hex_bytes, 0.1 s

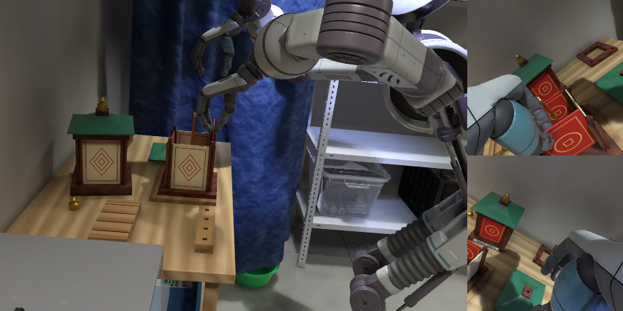R -41 280 1515, 0 100 0, -100 0 -2, 55, tips 21 20 153, 30 96 155, 6 96 155. L -19 394 1266, -6 100 1, 100 6 -4, 0, tips 22 -47 153, 30 -66 154, 5 -65 154. Base. Camera 1410, 4 35 93, 100 -10 0

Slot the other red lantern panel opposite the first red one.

80080080080080080089380080080080080080080080080080380F89F800800800FFF800800800800800800800800800800800800
